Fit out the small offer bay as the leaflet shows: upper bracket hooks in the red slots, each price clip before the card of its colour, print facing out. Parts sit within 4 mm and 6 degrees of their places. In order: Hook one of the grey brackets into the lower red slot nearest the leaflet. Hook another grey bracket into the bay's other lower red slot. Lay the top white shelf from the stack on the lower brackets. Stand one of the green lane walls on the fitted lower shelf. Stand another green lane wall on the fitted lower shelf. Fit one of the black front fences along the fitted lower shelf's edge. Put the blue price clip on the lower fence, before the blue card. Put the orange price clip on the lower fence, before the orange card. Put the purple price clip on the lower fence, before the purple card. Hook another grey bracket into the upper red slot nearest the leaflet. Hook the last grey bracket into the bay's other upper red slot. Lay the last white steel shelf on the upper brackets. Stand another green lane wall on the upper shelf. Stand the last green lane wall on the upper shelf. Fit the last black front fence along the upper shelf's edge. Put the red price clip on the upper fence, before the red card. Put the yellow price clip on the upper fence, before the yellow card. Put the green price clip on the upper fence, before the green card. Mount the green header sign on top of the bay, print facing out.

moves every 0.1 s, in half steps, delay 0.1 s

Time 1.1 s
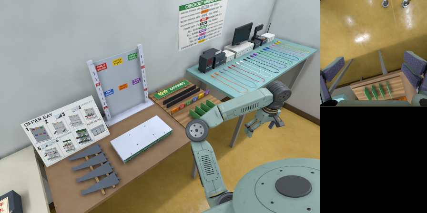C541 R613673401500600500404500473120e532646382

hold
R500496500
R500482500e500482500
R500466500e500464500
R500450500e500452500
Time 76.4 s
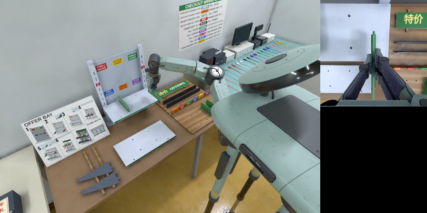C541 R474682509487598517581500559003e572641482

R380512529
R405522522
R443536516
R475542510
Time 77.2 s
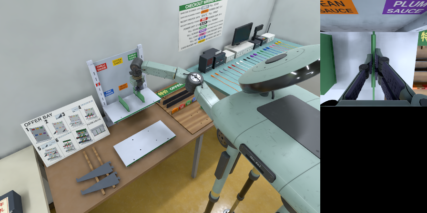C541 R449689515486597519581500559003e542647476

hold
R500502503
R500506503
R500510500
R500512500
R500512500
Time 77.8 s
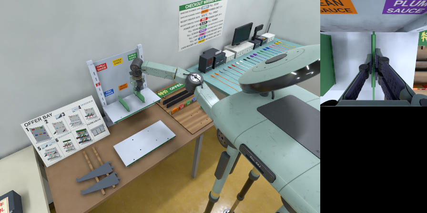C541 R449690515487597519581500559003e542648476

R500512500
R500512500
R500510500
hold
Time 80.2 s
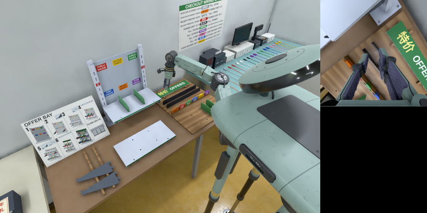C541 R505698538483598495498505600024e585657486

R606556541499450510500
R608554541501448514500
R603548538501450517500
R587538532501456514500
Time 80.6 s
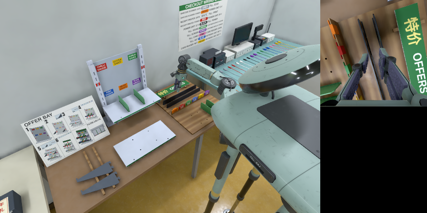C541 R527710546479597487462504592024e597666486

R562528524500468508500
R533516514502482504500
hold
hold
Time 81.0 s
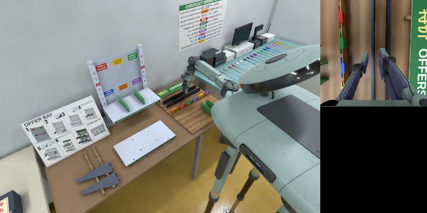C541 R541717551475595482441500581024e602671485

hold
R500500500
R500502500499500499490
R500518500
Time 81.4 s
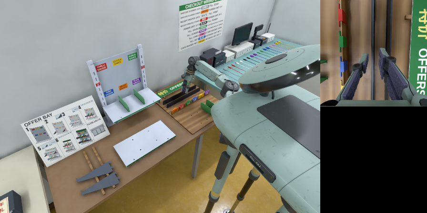C541 R541717552475595483441499581024e602671485

R499538499496500499500
R500550497
R499548499
R501542499
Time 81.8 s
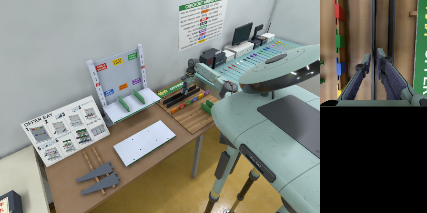C541 R540723551476595480441502581014e600674486

R501538499
R500524500
hold
hold
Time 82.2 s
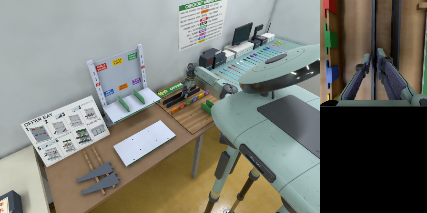C541 R541730551476595480441502581014e601678485

R500500500500502500486
hold
hold
hold
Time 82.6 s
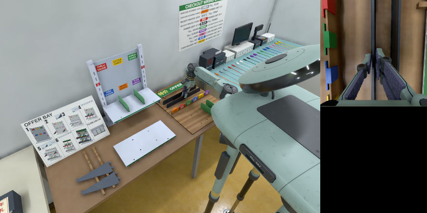C541 R541730551476595481442502581006e601678485

hold
hold
hold
hold
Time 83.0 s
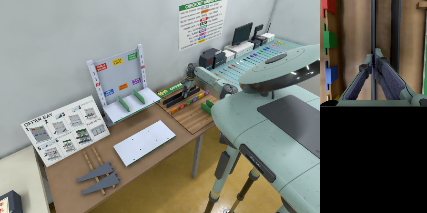C541 R541730551476595481442502581003e601678485

R500484500
R499464499
R495440490500498500500
R489430477500496500500
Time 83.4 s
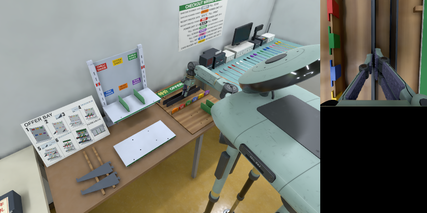C541 R540726551476595481442502581003e601676485

R474436442500490500500
R458444409500484500500e536492490
R449456387500480500500
R447460382497480500500
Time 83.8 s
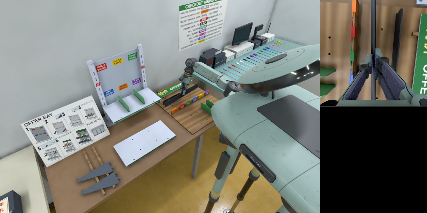C541 R534713537478595480435501576003e606672484

R441462380497480500500
R437460384497484500500
R426462393
R416462408
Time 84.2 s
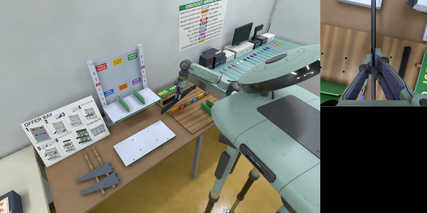C541 R522705514481595478427501568003e610670483

R400462423494508500500
R392462438494516500500
R381462447494522500500
R374460454497522500500
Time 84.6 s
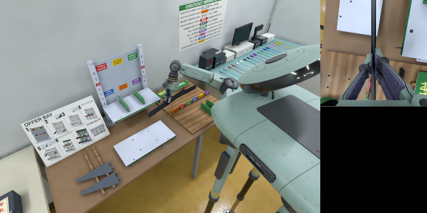C541 R502698499479595476432503573003e599665485

R372464460500518500500
R371464464503514503500
R368466467504508504500
R372468471507504504500
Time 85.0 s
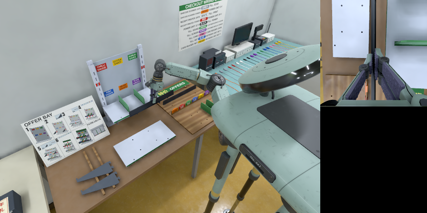C541 R476690490477595479441504581003e578658487

R390480476507500504500
R414494482
R449518491503500503500
R477534498
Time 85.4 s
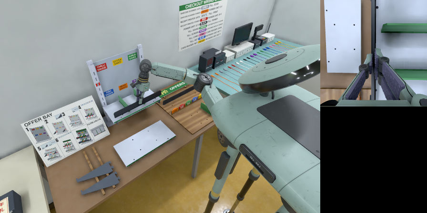C541 R455687485476595482441500581003e557654483

R494528500
R500512500
R501500501
hold
hold
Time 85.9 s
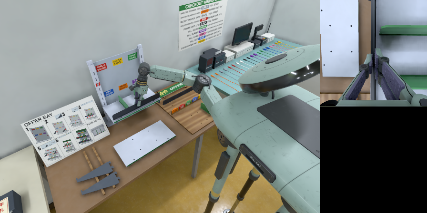C541 R454692485475595483441499581003e556656483

R500502503503500503500
R499504504504500504500
R500508503
R499512501501500501500
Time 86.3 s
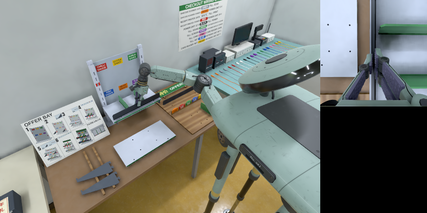C541 R454692486473595484441497581003e557656483

R500512500
R501512501
R500512503
R500512503
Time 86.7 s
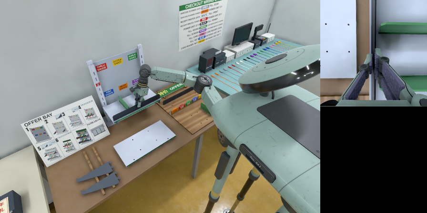C541 R454695486473595485441496581003e557657484

R499508501
hold
hold
R500504500501500499518
hold
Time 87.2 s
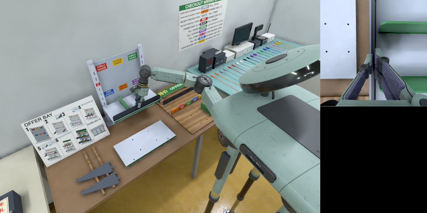C541 R454695486473595484441497581003e557658484

R500502500
R500492500
R500462500
R506434503500500500503
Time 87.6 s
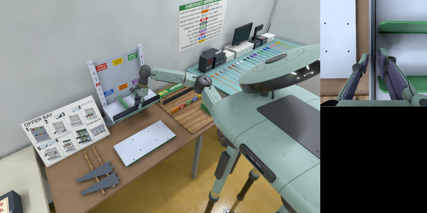C541 R454695486474595485441497581024e557658484

R536420516501500501500
R573424533503500500500
R600436547503500500500
R610452551503498500500
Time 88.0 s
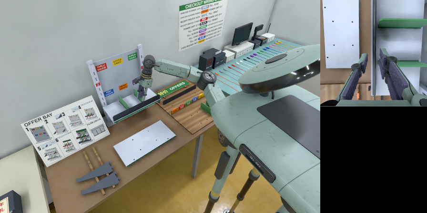C541 R463680491473595486442495581027e562651483

R615470555
R613494553501500499500
R612522555
R609544555498502496500
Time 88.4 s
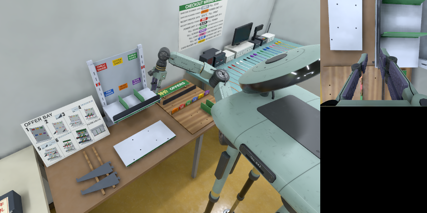C541 R486675501473596488441493581027e581649485

R605562554497502495500
R608572557497502495500
R608576557
R605570554498500496500
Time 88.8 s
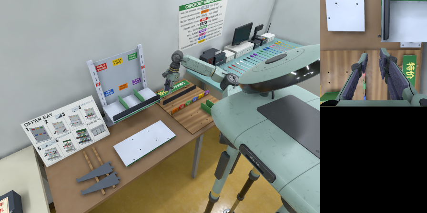C541 R508687513475596487442496582027e599657484

R608568554
R611566556498502496500
R615564558498500496500
R612560558
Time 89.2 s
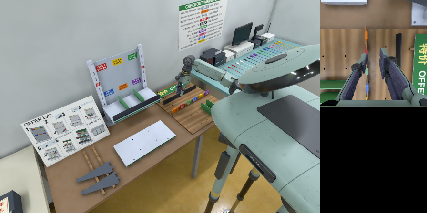C541 R530701524477596486443498582027e613666481

R615556558
R612554555501500496500
R592542545
R568532535
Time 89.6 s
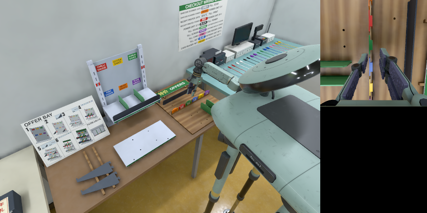C541 R553713536479597486442499581027e623671477

R535516518
hold
hold
hold
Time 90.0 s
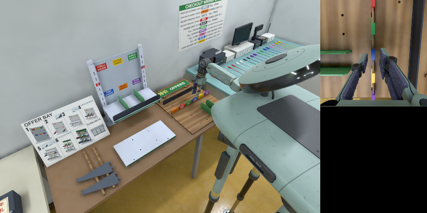C541 R560716539479597486442499581027e625673476

hold
R500500500
R499500499
hold
hold
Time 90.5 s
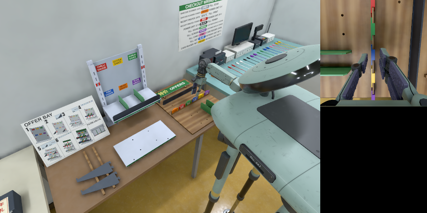C541 R559716539479597486442499581027e625673476

hold
R500526500499498499494
R501552501497498500500
R500566500
R500556500
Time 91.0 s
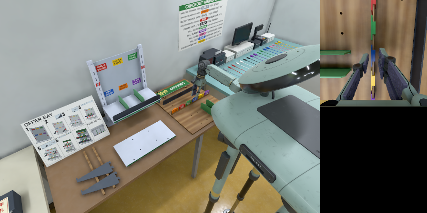C541 R559721539480597485441500581021e625675476

R501534499
hold
hold
R500498500500500500479
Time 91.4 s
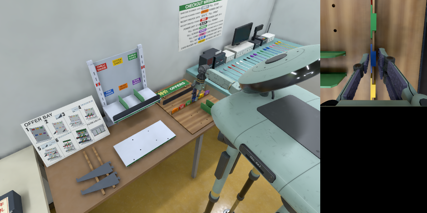C541 R560729539479597484441500581021e625679475

hold
hold
hold
hold
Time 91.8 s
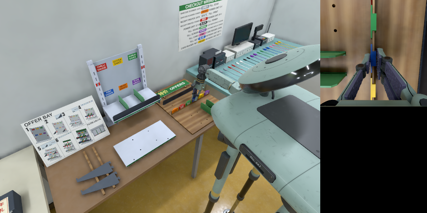C541 R560728539479597484441501581011e625679475

hold
hold
hold
R500474500
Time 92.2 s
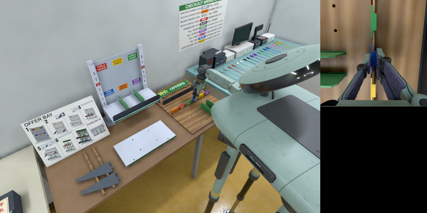C541 R560728539479597484441501581010e625679475

R496448499
R481440491
R462448479
R427458461e482488511
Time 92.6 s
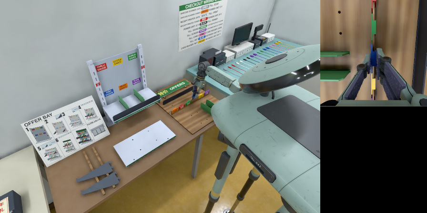C541 R558720538479597485441500581010e625675476

R399464445500500500500e471494517
R383466435
R382464434
R384462431
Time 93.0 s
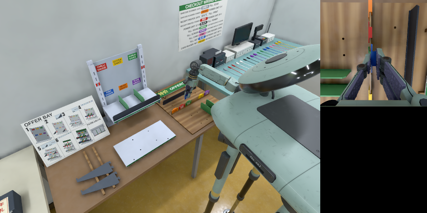C541 R540712528480597485441500581010e619672479

R389458430
R393454428
R395450425
R398446422
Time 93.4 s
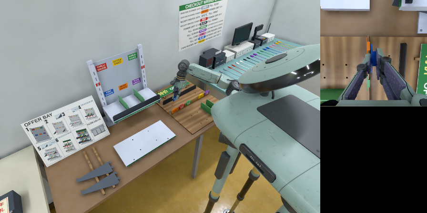C541 R517704514480597485441500581010e608667483

R404442419499502501500
R405438417497502500500
R408438417
R405442420497500500500
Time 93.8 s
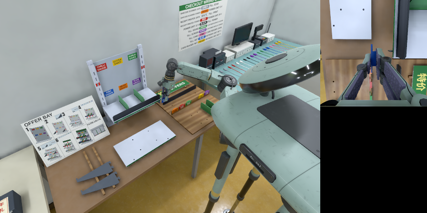C541 R497692497480597485442501581010e593659486

R401448425
R395460435
R388470442
R380482448
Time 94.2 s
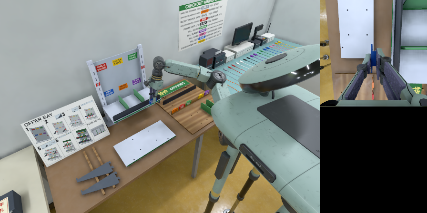C541 R477681482480597483442502581010e575651485

R374490457503500503500
R368500465
R367508472504500504500
R374514476
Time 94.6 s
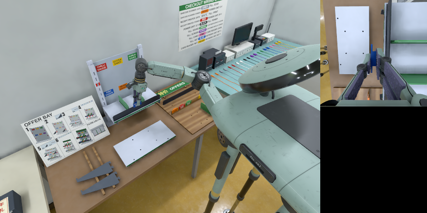C541 R452679472480597484442502581010e550647479

R391520480504500504500
R428530487
R466540496503500503500
R492528503
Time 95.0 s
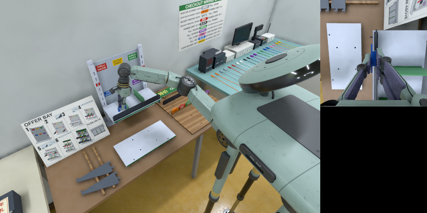C541 R430683467479597485441500581010e529648469

hold
R501502501
hold
hold
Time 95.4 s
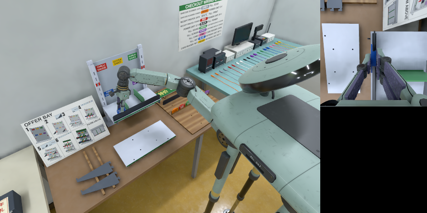C541 R429686467478597486441499581010e529650469

hold
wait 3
R500502500
R499504501499498499500
R500504503
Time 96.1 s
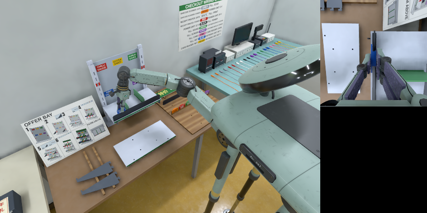C541 R429687468478597486441499581010e529650469

R500506500
R500508500
R499510501
R499510504
